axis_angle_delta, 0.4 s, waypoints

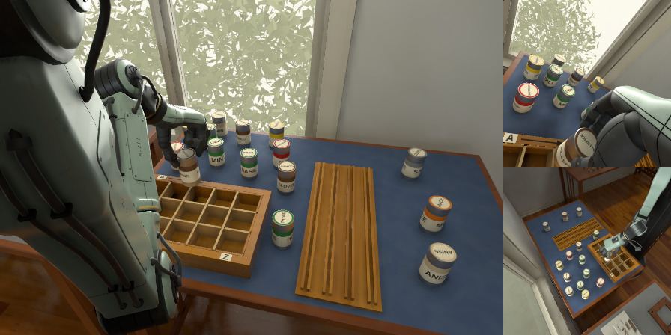R 479 210 170, 0 -1 -100, 97 -25 1, 42, tips 19 25 149, 31 86 150, 8 87 149, -14 52 67. Base. Camera -22 -220 622, 71 35 -61, 43 -90 -3

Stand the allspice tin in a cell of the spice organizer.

position: -2.7 9.8 -0.9; rotation: 0.09 0.05 0.99 8.4; gripper: 2.8; thumb: 0.1 1.0 -0.2; index: -0.1 -0.4 -0.1; middle: 0.0 -0.4 -0.1; ring: 0.0 0.0 0.0
base: 0.0 0.0 0.0
